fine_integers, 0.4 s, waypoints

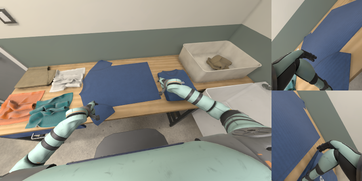R 470 -275 913, 16 -16 -97, 98 15 13, 81, tips 13 -10 103, 18 89 104, 3 90 105. L 341 219 903, 0 0 -100, -100 1 0, 81, tips 13 10 103, 18 -89 104, 3 -89 105. Base. Head -9 54. Camera 76 -11 1485, 55 -9 -83, -15 -99 0
46957,-27544,91307,19133,22017,-278,8060,1274,-1039,10329,1782,8901,10427,339,8965,10527,34125,21865,90252,22140,-22266,-24,8060,1269,1031,10332,1782,-8899,10427,345,-8949,10526,0,0,0,-1497,9508

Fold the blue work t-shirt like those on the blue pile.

45099,-25745,91218,22069,22220,37,8060,1258,-1031,10331,1784,8896,10429,337,8960,10529,34094,21844,90247,22143,-22271,-26,8060,1268,1031,10332,1782,-8899,10428,345,-8948,10526,-9,9,0,-1507,9501
